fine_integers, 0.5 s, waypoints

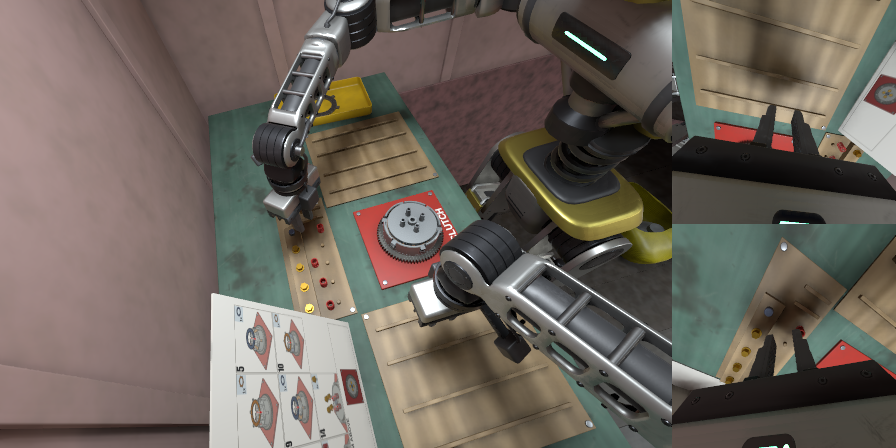R 525 -66 67, -1 0 -100, -70 -71 0, 24. L 350 203 92, 0 0 -100, 100 0 0, 23. Base. Camera 505 312 599, -7 -54 -84, -96 26 -9
52512,-6637,6667,29042,-11940,-133,2419,34978,20334,9187,22196,22229,-61,2313,0,0,0

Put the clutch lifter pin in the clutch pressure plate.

55829,-7612,4527,28995,-12066,-141,2419,34972,20329,9187,22198,22227,-70,2313,-24,2,0
